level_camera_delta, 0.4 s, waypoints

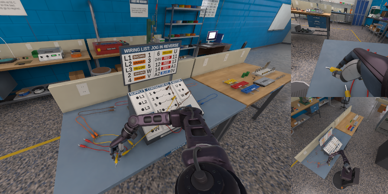R -142 556 264, 2 83 -55, -100 -3 -9, 0, tips 16 32 104, 13 51 106, 5 37 53, -8 35 48, -18 35 43. Base. Head -43 35. Camera 610, 0 58 82, 100 0 0

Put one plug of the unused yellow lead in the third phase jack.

R518441526536511502500t501519492i504479491m500500500r499501499l500500500 B500500500 E501500
